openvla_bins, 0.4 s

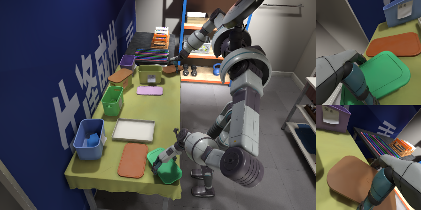R 158 -386 2210, -9 79 60, -57 -54 62, 119, tips 22 -16 149, 30 136 150, 6 135 152. L 40 371 1280, -7 74 67, 84 -32 44, 119, tips 22 17 149, 30 -135 150, 5 -134 153. Base. Camera 1125, 2 -78 -63

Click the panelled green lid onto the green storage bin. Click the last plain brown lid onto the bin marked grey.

142 95 66 129 143 137 250 128 128 128 128 128 128 128 128 128 95 69 164 125 147 141 250 128 128 128 128 128 128 128 128 128 128 128 128
